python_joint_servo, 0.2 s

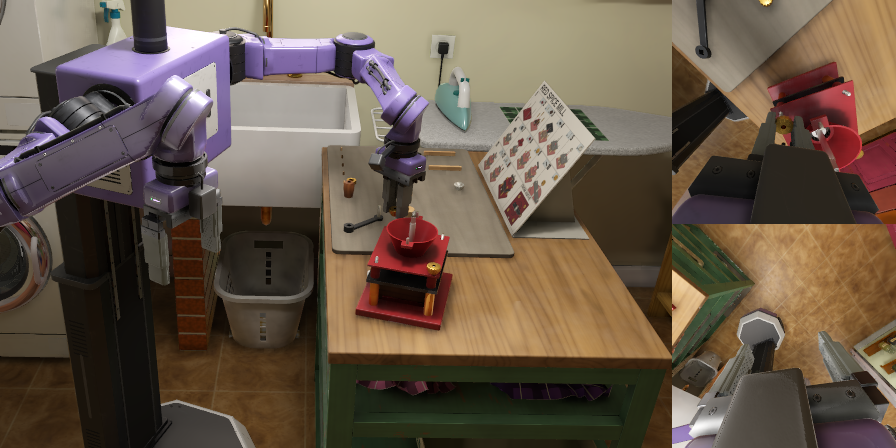R joints 147 96 61 122 -11 -157 110, 351 -414 309, 0 0 -100, -21 -98 0, 94. L joints 90 39 88 98 -56 -107 157, 509 133 160, 0 0 -100, 89 -45 0, 24. Torso joints 823. Base. Camera 823 -1181 851, -28 83 -48, 94 34 4
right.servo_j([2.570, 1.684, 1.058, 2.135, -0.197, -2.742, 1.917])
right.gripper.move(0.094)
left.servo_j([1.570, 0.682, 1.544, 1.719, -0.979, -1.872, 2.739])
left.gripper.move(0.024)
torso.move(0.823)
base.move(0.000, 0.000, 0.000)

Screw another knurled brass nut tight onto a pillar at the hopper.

left.servo_j([1.560, 0.679, 1.536, 1.732, -0.998, -1.855, 2.747])
left.gripper.move(0.000)
